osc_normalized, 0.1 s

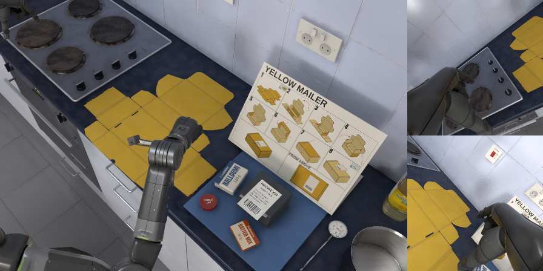R 595 -271 172, 33 13 -93, 86 37 36, 66, tips 15 -9 124, 16 102 125, 6 44 74, -10 40 66, -22 39 60. L 483 319 336, 2 0 -100, -100 1 -2, 65, tips 15 9 124, 15 -99 125, 6 -43 74, -10 -40 66, -21 -39 60. Base. Camera 99 -774 1108, 46 40 -80, 67 -75 1

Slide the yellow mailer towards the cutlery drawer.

[0.046, -0.006, -0.030, 0.002, -0.011, -0.009, -0.27, 0.001, 0.015, 0.003, 0.000, -0.018, 0.003, 0.000, 0.000, 0.000, 0.000, 0.000, 0.000, 0.000, 0.000, 0.000, 0.088, -0.072, -0.081, -0.010, -0.041, -0.031, -0.28, 0.001, -0.015, 0.000, 0.000, 0.011, 0.003, 0.000, 0.000, 0.000, 0.000, 0.000, 0.000, 0.000, 0.000, 0.000, 0.000, 0.000, 0.000]
